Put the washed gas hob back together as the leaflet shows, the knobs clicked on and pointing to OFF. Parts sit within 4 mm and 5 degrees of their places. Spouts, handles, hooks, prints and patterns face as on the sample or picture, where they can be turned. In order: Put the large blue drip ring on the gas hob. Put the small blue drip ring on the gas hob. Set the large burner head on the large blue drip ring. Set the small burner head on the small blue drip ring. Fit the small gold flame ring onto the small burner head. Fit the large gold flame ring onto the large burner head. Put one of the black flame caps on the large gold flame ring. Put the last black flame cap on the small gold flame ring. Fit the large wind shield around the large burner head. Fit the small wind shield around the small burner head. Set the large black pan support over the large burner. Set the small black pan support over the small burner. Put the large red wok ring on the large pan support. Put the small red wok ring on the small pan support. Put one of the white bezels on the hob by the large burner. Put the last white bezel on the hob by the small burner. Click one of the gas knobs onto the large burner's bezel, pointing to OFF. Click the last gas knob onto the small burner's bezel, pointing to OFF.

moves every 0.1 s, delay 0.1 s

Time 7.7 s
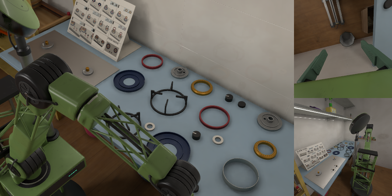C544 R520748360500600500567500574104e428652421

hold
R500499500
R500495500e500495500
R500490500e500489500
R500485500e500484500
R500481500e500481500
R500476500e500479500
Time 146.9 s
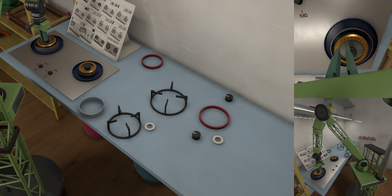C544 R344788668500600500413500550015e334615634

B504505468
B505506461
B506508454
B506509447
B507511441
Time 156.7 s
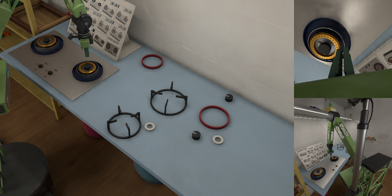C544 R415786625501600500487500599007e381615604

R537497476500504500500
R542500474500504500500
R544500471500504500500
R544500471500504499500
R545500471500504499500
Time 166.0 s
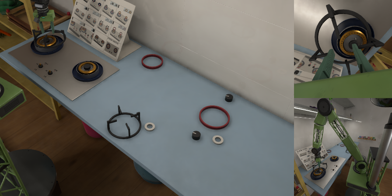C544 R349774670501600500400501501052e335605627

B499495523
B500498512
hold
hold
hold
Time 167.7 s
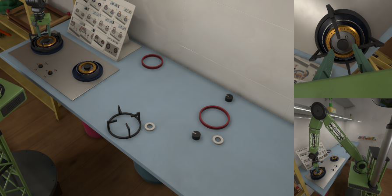C544 R342786677500600500400500494052e331614641

R499508499
R499506499
R500503500
hold
R500500500
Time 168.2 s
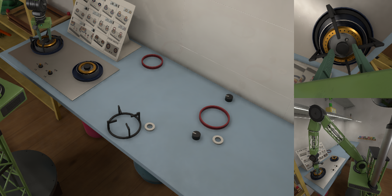C544 R341791677500600500400500494052e332617645

hold
R500500500500500500490
R500500500500500500490
R500500500500500500490
hold
R500499500
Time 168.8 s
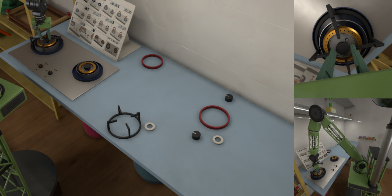C544 R341791677500600500400500494042e332617645

R500494500
R501487500
R504480498500501500503
R508478496500502500500
R516484493500503500496
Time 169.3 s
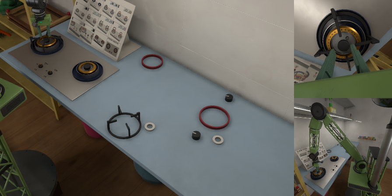C544 R343785677500600500400500495044e331613640

R523492490500505500500
R531497488500506500500
R535498484500507500500
R541500482500508500500
R544501481500508500500
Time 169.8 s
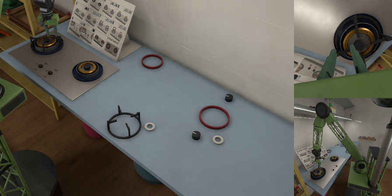C544 R358781670500600500400500506039e340610632

R544500481500508500500
R539500483500508500500
R528500487500506500500
R517500492
R508500496499501499500
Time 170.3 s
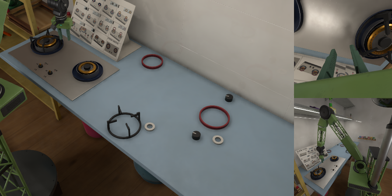C544 R378781661499600500402499519039e355610625

hold
hold
hold
hold
B500499495
B499498486
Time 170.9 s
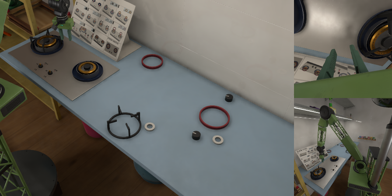C544 R379781660500600500402500519039e356610625

B499496476
B499495467
B498493458
B499492450
B499490443
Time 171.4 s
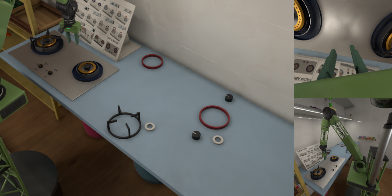C544 R393781650500600500404500529039e367610617

B499489436
B500488431
B500487426
B501486423
B502485421
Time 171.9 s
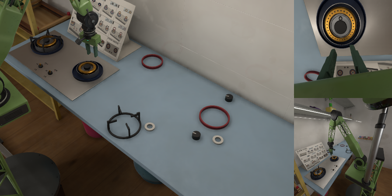C544 R426781618500600500414500552039e393610592

B503485420
B504486420
B504487421
B505487424
B506488428
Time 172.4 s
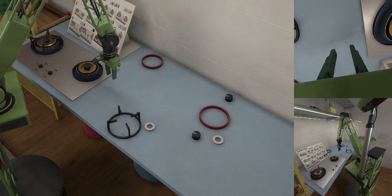C544 R456781570500600500434500575039e416610556

B506490433
B505491439
B505492446
B505494453
B504495462
